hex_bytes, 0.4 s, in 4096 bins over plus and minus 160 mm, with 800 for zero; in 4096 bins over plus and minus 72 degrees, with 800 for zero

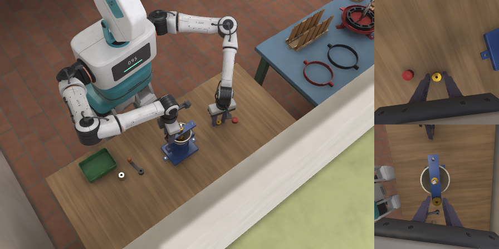R -23 1339 694, 0 100 0, 40 0 -91, 39. L 225 1532 884, 0 100 0, -93 0 -37, 43. Base. Camera 1546, 4 87 49, 100 -4 0

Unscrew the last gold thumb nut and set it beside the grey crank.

8008008007FF804DBAB1F800800800800800800AA0800800800
